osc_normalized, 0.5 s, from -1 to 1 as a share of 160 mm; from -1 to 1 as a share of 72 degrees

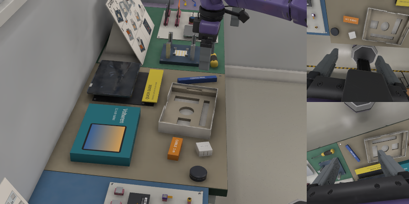R 474 -120 319, 0 0 -100, 0 100 0, 94. L 530 215 321, 0 0 -100, 0 -100 0, 94. Base. Camera 425 1363 919, 18 -81 -55, -97 -24 3

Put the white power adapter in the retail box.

[0.000, 0.000, 0.000, 0.000, 0.000, 0.000, -1.00, 0.000, 0.000, 0.000, 0.000, 0.000, 0.000, -1.00, 0.145, 0.003, 0.036]
